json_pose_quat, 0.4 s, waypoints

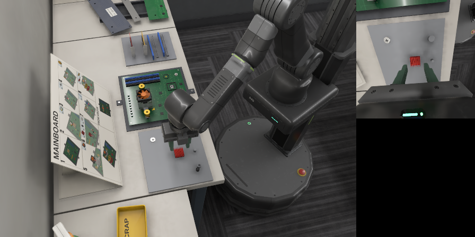R 582 -29 904, 0 0 -100, -91 42 0, 44. Base. Camera 948 420 1882, -36 -45 -82, -79 61 1
{"arm": {"position": [0.582, -0.029, 0.904], "rotation": [0.001, 0.537, -0.844, 0.001], "gripper": 0.044}, "base": [0.000, 0.000, 0.000]}

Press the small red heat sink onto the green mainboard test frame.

{"arm": {"position": [0.582, -0.030, 0.898], "rotation": [0.000, 0.537, -0.843, 0.001]}}
